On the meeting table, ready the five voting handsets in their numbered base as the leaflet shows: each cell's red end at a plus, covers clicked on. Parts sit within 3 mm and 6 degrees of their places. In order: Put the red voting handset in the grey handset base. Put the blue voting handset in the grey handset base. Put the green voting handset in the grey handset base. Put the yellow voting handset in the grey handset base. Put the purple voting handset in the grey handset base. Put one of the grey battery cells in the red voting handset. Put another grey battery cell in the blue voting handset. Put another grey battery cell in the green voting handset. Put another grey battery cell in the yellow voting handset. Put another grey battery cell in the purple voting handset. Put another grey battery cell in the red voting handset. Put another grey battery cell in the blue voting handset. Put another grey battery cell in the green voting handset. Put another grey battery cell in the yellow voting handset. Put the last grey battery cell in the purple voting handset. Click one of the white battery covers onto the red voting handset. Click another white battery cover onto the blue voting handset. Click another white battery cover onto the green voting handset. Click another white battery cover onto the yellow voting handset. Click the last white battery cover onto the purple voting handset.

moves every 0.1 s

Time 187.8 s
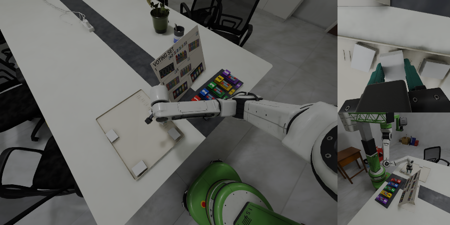C565 R492650313500600500588500453045e577591303 E458565

R545465515501471498500e542465521
R557479519501465497500e553457517
R563490521501461497500e557452511
R564496521502459497500e557449505
R564500521503460497500e554448498
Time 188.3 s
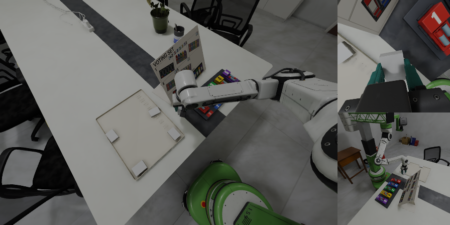C565 R518637322503600504599497511045e604569310 E458565

R564501522503462498500e550447492
R562504521502467499500e544452486
R556508519502473499500e536461483
R540513513501483499500
R522516507
